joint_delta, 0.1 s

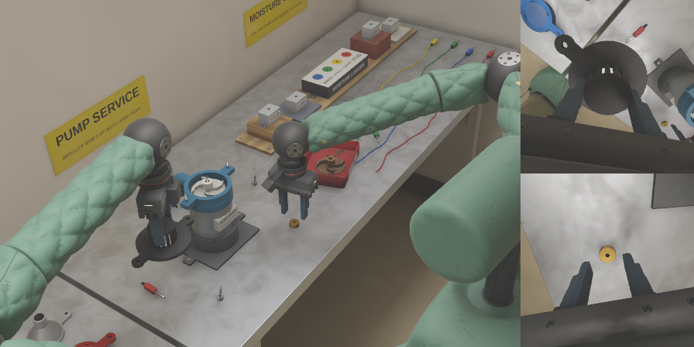R joints 101 44 -108 108 -86 78 -52, 747 -179 49, 0 0 -100, 91 42 0, 42. L joints 113 50 -98 115 106 -92 111, 682 199 256, 0 0 -100, 73 -69 0, 55. Torso joints 511. Camera -331 654 1199, 66 -45 -60, -60 -79 -6

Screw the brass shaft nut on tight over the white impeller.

R497499499500497497501500 L500500500500500500500490
